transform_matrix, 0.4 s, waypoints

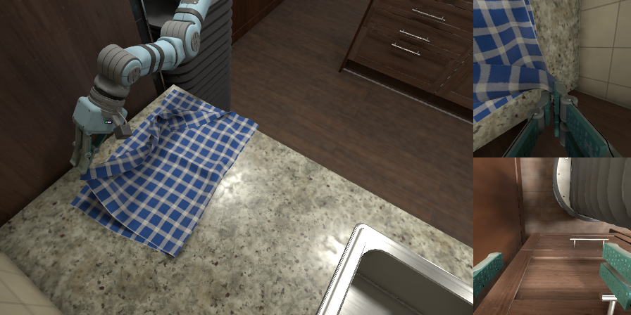R 223 -253 737, 0 0 -100, 0 100 0, 120. L 682 334 1022, 69 -9 -72, 72 -6 70, 2. Camera 747 768 1527, -46 -28 -85, -57 82 3
right matrix: -1.000 0.000 0.000 0.223 0.000 1.000 0.000 -0.253 0.000 0.000 -1.000 0.737; gripper: 0.120
left matrix: 0.112 0.715 0.690 0.682 0.993 -0.065 -0.094 0.334 -0.023 0.696 -0.718 1.022; gripper: 0.002

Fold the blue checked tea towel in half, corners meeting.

left matrix: 0.246 0.554 0.795 0.701 0.949 -0.306 -0.081 0.322 0.198 0.775 -0.601 0.984; gripper: 0.000
